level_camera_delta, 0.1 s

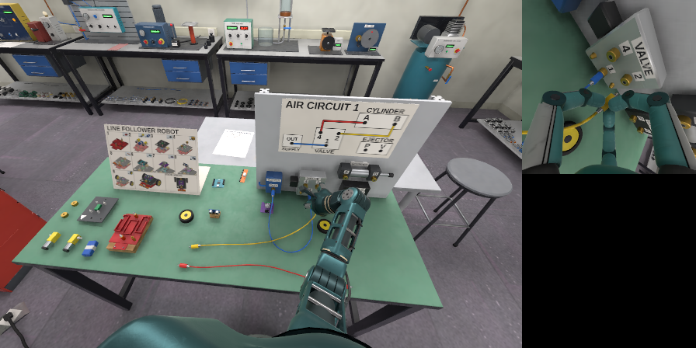R 232 673 522, 10 66 74, 89 -39 23, 9, tips 0 -15 137, 7 4 133, -13 8 137. Base. Head 41 46. Camera 772, 0 72 70, 100 0 0

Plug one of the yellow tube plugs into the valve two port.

R501501507499499501491t500506496i500501500m507496495 B500500500
